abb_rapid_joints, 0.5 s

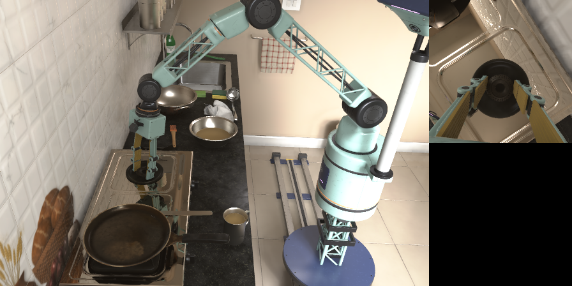R joints -13 47 84 8 42 137, 930 241 146, 10 12 -99, 77 -64 0, 67. Torso joints 153. Base. Camera 661 1489 1083, 0 -84 -54, -100 -2 4
MoveAbsJ [-13.0,46.7,84.2,8.2,42.0,136.9], vmax, fine, tool0;
g_MoveTo 67.1;
Set_torso [153.1];
Set_base [0.0,0.0,0.0];

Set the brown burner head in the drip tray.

MoveAbsJ [-12.9,46.2,84.3,8.2,42.4,136.9], vmax, fine, tool0;
g_MoveTo 77.4;
